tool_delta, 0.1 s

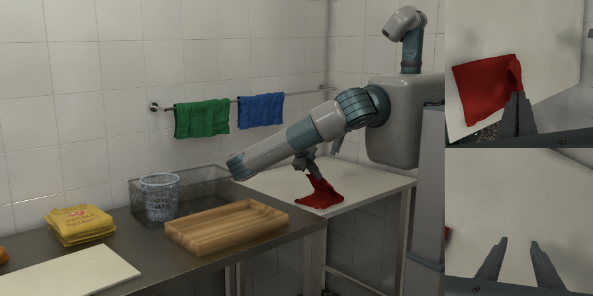R 556 550 2136, -22 96 16, 57 -1 82, 46. L 411 589 1848, 52 76 38, 54 -64 54, 2. Base. Camera 710, -1 24 97, 100 2 0

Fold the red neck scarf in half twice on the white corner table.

R500500500 L501483499496500500498 B500500500
